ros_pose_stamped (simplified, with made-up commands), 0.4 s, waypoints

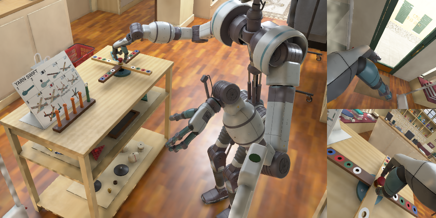R 482 -768 107, 1 -4 -100, 70 -71 3, 25, tips 21 26 153, 22 89 155, 9 55 89. L 619 341 383, 70 -44 -56, -48 -87 10, 119, tips 21 14 152, 30 -130 154, 6 -130 154. Base. Camera 1029 1157 1182, -33 -72 -61, -91 41 1
right_pose: {position: {x: 0.4817, y: -0.7676, z: 0.1066}, orientation: {x: 0.925, y: 0.380, z: -0.003, w: 0.020}}
right_gripper: {position: 0.0254}
right_thumb: {thumb_x: 0.0213, thumb_y: 0.0263, thumb_z: 0.1532}
right_index: {index_x: 0.0219, index_y: 0.0893, index_z: 0.1549}
right_middle: {middle_x: 0.0088, middle_y: 0.0548, middle_z: 0.0895}
left_pose: {position: {x: 0.6190, y: 0.3412, z: 0.3830}, orientation: {x: 0.862, y: -0.196, z: 0.439, w: 0.157}}
left_gripper: {position: 0.1190}
left_thumb: {thumb_x: 0.0214, thumb_y: 0.0136, thumb_z: 0.1519}
left_index: {index_x: 0.0299, index_y: -0.1296, index_z: 0.1536}
left_middle: {middle_x: 0.0058, middle_y: -0.1301, middle_z: 0.1545}
base: {forward: 0.0000, left: 0.0000, turn_left: 0.000}

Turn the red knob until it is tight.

right_pose: {position: {x: 0.4823, y: -0.7690, z: 0.1071}, orientation: {x: 0.745, y: 0.666, z: 0.014, w: 0.015}}
right_gripper: {position: 0.0250}
right_thumb: {thumb_x: 0.0213, thumb_y: 0.0273, thumb_z: 0.1532}
right_index: {index_x: 0.0216, index_y: 0.0894, index_z: 0.1549}
right_middle: {middle_x: 0.0083, middle_y: 0.0548, middle_z: 0.0926}
left_pose: {position: {x: 0.6193, y: 0.3408, z: 0.3826}, orientation: {x: 0.863, y: -0.196, z: 0.439, w: 0.156}}
left_thumb: {thumb_x: 0.0213, thumb_y: 0.0135, thumb_z: 0.1519}
base: {forward: 0.0000, left: -0.0001, turn_left: 0.000}
